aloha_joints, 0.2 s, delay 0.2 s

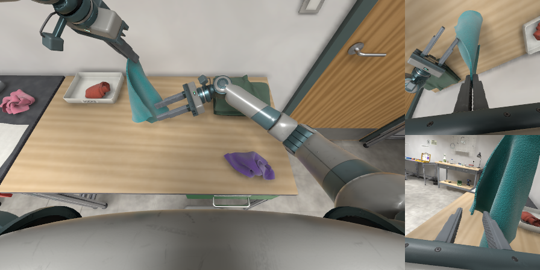R joints 44 16 -58 88 113 -56 -70, 519 168 1002, -28 94 -21, 96 29 0, 48. L joints 115 54 -103 127 84 -70 -127, 580 215 1190, 43 -18 -89, 38 93 0, 4. Torso joints 801. Base. Head 0 60. Camera 123 2 1509, 50 0 -87, 0 -100 0
[2.011, 0.943, -1.798, 2.218, 1.470, -1.217, -2.212, 0.03, 0.762, 0.285, -1.009, 1.529, 1.979, -0.983, -1.222, 0.38, 0.801, 0.000, 0.000, 0.000, 0.001, 1.045]

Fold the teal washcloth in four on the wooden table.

[2.011, 0.943, -1.798, 2.218, 1.470, -1.217, -2.213, 0.05, 0.773, 0.202, -1.009, 1.415, 2.021, -1.070, -1.309, 0.34, 0.801, 0.000, 0.000, 0.000, 0.001, 1.045]
